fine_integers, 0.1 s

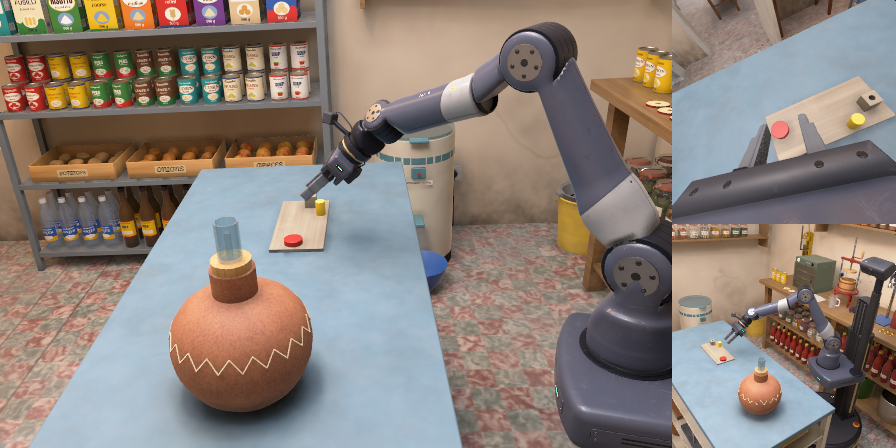R 693 -194 927, 74 7 -67, 9 -100 0, 41. Base. Camera 266 938 1426, 28 -86 -44, -96 -29 -5
69268,-19428,92742,-28344,-1343,-12558,4138,0,0,0

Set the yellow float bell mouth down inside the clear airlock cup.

69843,-24503,90907,-28631,-295,-12684,4137,9,-9,2
